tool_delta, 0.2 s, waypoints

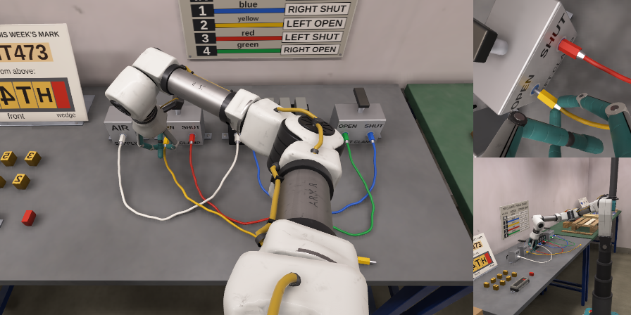R -213 690 614, 0 92 38, 0 38 -92, 40, tips 0 53 154, 8 10 201, -9 10 201. Base. Camera 1594, -1 78 63, 100 2 0

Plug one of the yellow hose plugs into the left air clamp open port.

R501483502501500500487t500500500i489493496m510494496 B500500500
